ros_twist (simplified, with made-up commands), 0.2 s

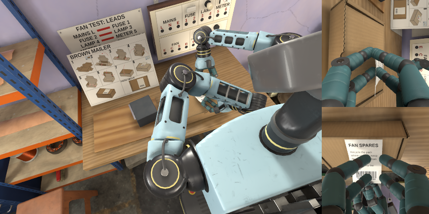R 478 -72 911, -43 4 -90, 0 -100 -4, 12, tips 18 -14 131, 19 14 131, -19 14 131, -19 -14 131. L 388 -34 897, 69 47 -55, 62 2 79, 0, tips 19 -1 128, 19 -8 132, -19 -3 130, -19 6 130. Base. Camera -27 224 1559, 57 -6 -82, -28 -95 -12

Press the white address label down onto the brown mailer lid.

right_twist: {linear: {x: -0.029, y: 0.070, z: -0.047}, angular: {x: 0.00, y: 0.00, z: 0.00}}
right_gripper: {position: 0.012}
right_thumb: {thumb_x: 0.000, thumb_y: 0.000, thumb_z: 0.000}
right_index: {index_x: 0.000, index_y: 0.000, index_z: 0.000}
right_middle: {middle_x: 0.000, middle_y: 0.000, middle_z: 0.000}
right_ring: {ring_x: 0.000, ring_y: 0.000, ring_z: 0.000}
left_twist: {linear: {x: 0.000, y: -0.001, z: -0.007}, angular: {x: -0.03, y: 0.05, z: 0.01}}
left_gripper: {position: 0.000}
left_thumb: {thumb_x: 0.000, thumb_y: 0.000, thumb_z: 0.000}
left_index: {index_x: 0.000, index_y: 0.000, index_z: 0.000}
left_middle: {middle_x: 0.000, middle_y: 0.000, middle_z: 0.000}
left_ring: {ring_x: 0.000, ring_y: 0.000, ring_z: 0.000}
cmd_vel: {linear: {x: 0.000, y: 0.000}, angular: {z: 0.00}}
